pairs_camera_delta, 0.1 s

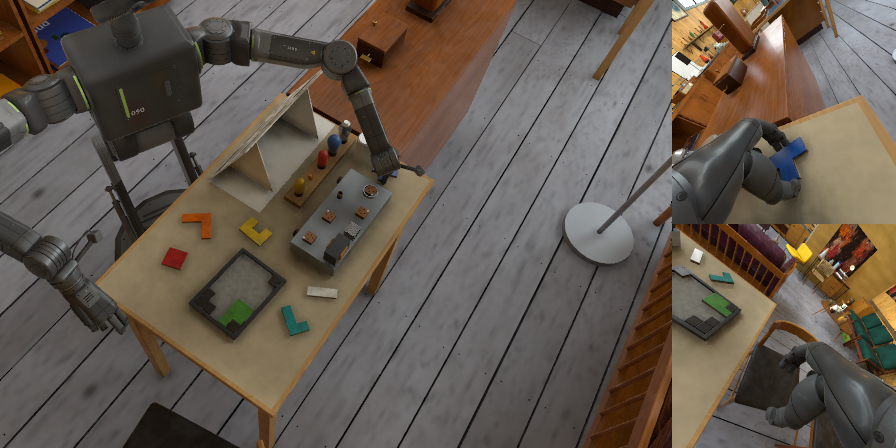R -531 217 1366, -10 50 86, 79 56 -24, 61, tips 15 9 125, 24 84 125, 6 85 125, -9 40 66, -21 39 60. L 157 -161 1832, -10 49 87, -24 83 -50, 50, tips 15 -14 124, 24 -79 125, 6 -80 125, -10 -40 61, -21 -40 55. Base. Camera 1495, 10 -50 -86

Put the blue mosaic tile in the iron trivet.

R: position x=+0 y=+0 z=+0 thumb thumb_x=+0 thumb_y=+0 thumb_z=+0 index index_x=+0 index_y=-1 index_z=+0 middle middle_x=+0 middle_y=+0 middle_z=+0 ring ring_x=+0 ring_y=+0 ring_z=+0 little little_x=+0 little_y=+0 little_z=+0 | L: position x=+0 y=+0 z=+1 rotation rx=+0.2 ry=+0.0 rz=+0.0 grip=-15 thumb thumb_x=+1 thumb_y=-14 thumb_z=-2 index index_x=-1 index_y=+6 index_z=-1 middle middle_x=+0 middle_y=+6 middle_z=-1 ring ring_x=+0 ring_y=-1 ring_z=-3 little little_x=+0 little_y=+0 little_z=-2 | base forward=+0 left=+0 turn_left=+0.0
